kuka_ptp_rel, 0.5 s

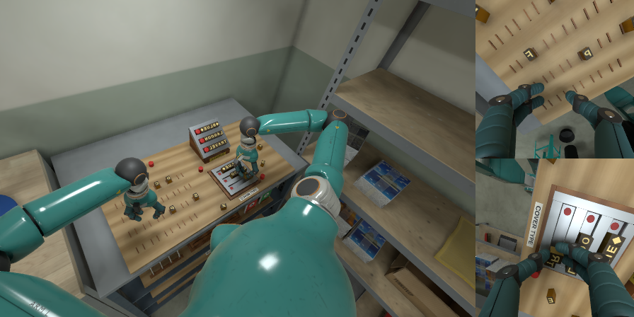R joints 62 93 -52 127 -81 85 -141, 323 -325 923, -15 2 -99, 97 20 -14, 11, tips 0 -15 145, 12 9 145, -12 17 147. L joints 107 50 -85 112 -82 78 -53, 408 69 952, 0 0 -100, -71 -71 0, 32, tips 0 25 146, 12 -24 146, -12 -24 147. Torso joints 464. Base. Camera 27 176 1657, 38 -55 -75, -72 -68 14

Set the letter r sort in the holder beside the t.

R: PTP_REL {A1 -2.21, A2 0.22, A3 -0.95, A4 -0.18, A5 -2.04, A6 -2.08, A7 -1.65}
R: GRIP(0.0)
L: GRIP(32.1)
